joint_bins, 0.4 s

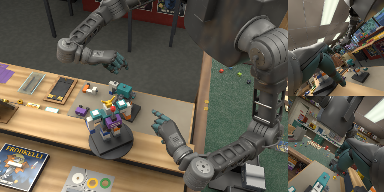R joints 51 35 -60 86 -48 108 90, 366 -115 265, -54 27 -80, -67 44 60, 22, tips 15 21 124, 15 73 126, 6 43 73, -10 40 66. L joints -12 19 14 113 109 -91 -75, 354 186 242, 6 -76 -64, -6 64 -76, 72, tips 15 12 123, 15 -106 124, 6 -43 75, -10 -40 67. Torso joints 498. Base. Camera 671 592 979, -34 -57 -75, -89 46 6

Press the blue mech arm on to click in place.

147 135 102 142 59 112 91 58 128 128 128 128 128 128 128 128 128 128 128 128 128 128 128 128 128 128 128 191 128 128 128 128 128 128 128 128 128 128 128 128 128 128 128 128
